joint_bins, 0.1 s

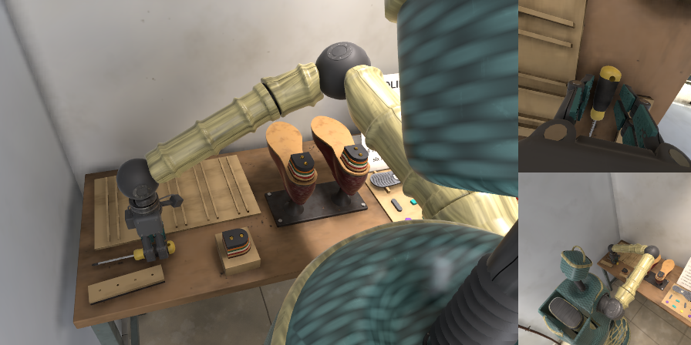R joints 99 8 67 101 -85 -68 9, 627 178 37, 0 -1 -100, -99 16 -1, 46. Torso joints 639. Base. Camera 2 204 822, 66 -32 -67, -41 -91 3

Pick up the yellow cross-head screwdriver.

128 128 127 128 127 129 128 105 128 128 128 128
